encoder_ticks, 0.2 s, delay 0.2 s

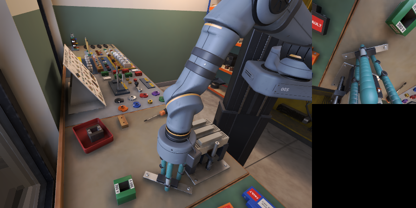R joints 20 39 61 95 -7 27 -86, 414 -389 872, 0 0 -100, 35 -94 0, 46. Torso joints 883. Base. Camera 712 -408 1345, -83 -11 -54, -16 99 4
2270,2493,2746,3132,1969,2353,1075,46,883,0,0,2048

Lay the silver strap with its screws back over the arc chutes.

2269,2493,2745,3133,1969,2352,1075,22,883,0,0,2048
